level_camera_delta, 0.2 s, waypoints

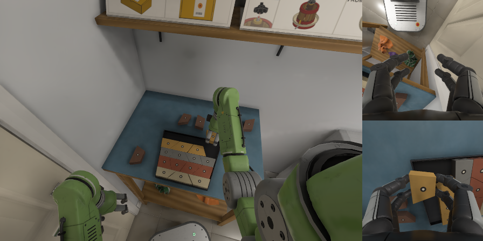R 159 662 419, -2 100 -3, -43 -4 -90, 46, tips 18 -30 146, 18 31 146, -18 32 146, -18 -30 146. L -251 665 106, 0 100 0, -96 0 -27, 58, tips 19 37 146, 18 -37 147, -18 -36 146, -18 37 147. Base. Camera 734, 0 79 62, 100 0 0

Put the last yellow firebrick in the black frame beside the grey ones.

R496504463498478500485t500520494i500471491m500470490r500528491 L500500501501501500499t500500500i500500500m500501500r500500500 B500500500
